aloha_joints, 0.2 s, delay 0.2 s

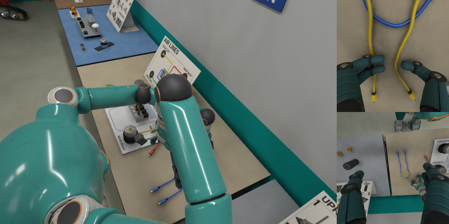R joints 139 76 -54 114 136 -116 -5, 324 -183 1161, 0 0 -100, 0 100 0, 126, tips 0 -75 146, 12 74 147, -12 74 147. L joints 103 29 -68 60 -101 89 -154, 608 29 783, 0 0 -100, -89 45 0, 31, tips 0 24 130, 12 -24 131, -12 -23 131. Torso joints 385. Base. Camera 162 -477 1668, 33 63 -70, 91 -41 6
[1.805, 0.507, -1.181, 1.056, -1.754, 1.550, -2.689, 0.24, 0.000, 0.024, 0.130, 0.012, -0.024, 0.131, -0.012, -0.023, 0.131, 2.425, 1.327, -0.943, 1.994, 2.370, -2.022, -0.080, 1.00, 0.000, -0.075, 0.146, 0.012, 0.074, 0.147, -0.012, 0.074, 0.147, 0.385, 0.000, 0.000, 0.000]

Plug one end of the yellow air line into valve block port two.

[1.787, 0.682, -1.141, 1.233, -1.721, 1.603, -2.484, 0.24, 0.000, 0.025, 0.129, 0.012, -0.023, 0.131, -0.012, -0.023, 0.130, 2.425, 1.326, -0.943, 1.994, 2.370, -2.022, -0.080, 1.00, 0.000, -0.075, 0.146, 0.012, 0.074, 0.147, -0.012, 0.074, 0.147, 0.385, 0.000, 0.000, 0.000]
